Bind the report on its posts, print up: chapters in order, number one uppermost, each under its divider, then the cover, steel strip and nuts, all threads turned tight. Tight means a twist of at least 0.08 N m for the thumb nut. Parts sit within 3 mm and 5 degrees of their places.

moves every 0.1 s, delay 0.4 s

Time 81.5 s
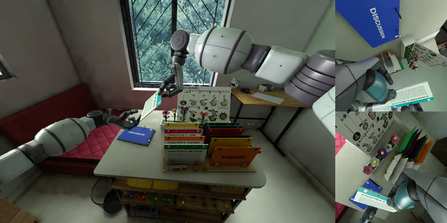C532 R492559386423563495563575481000t521549653i525567655m509555579e599520317 L458589385582443500444420522006t521461653i524423655m509446593e361586281 E500532

L510491500
L507494500t500498500i500503500
L504497500t500494500i500506500
L501499500
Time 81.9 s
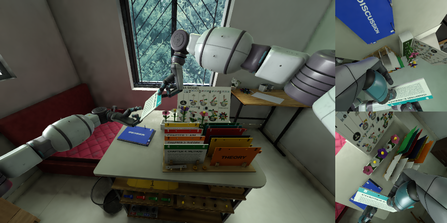C532 R492559386423563495563575481000t521549653i525567655m509555579e599520317 L464585387581442497444421523006t521461653i524423655m509446593e365586285 E500532

Lt500495500i501506500
Lt500496500i501506500
Lt500496500i501506500
Rt503512496i502489496 Lt500496500
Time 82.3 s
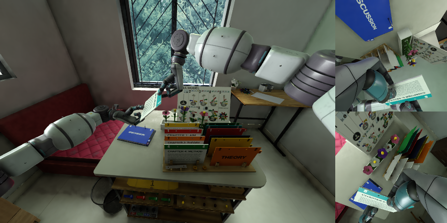C532 R492559386423563495563575481000t521549653i525567655m509555579e599520317 L467582387581442497444421523001t521457653i524427655m509446593e366585286 E500532

Rt501504499i501496499 Lt500496499i501506498
Rt500499500i500501500 Lt501488495i502514494m500500497
Lt502480492i503521491m500501496
Rt500499500 Lt503478491i504522490m500500496
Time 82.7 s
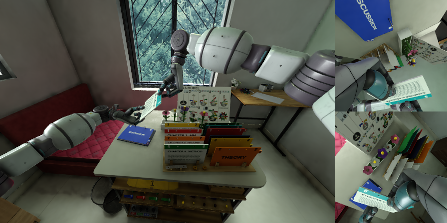C532 R492559386423563495563575481000t521549653i525567655m509555579e599520317 L466582387581442497444421523000t521453654i525432656m509446593e365585286 E500532

Ri500500499 Lt503479492i504522491m500500496
Rt500497500i500502500 Lm500500496
Rt500497500i499504500 Lm500500496
Lm500500496
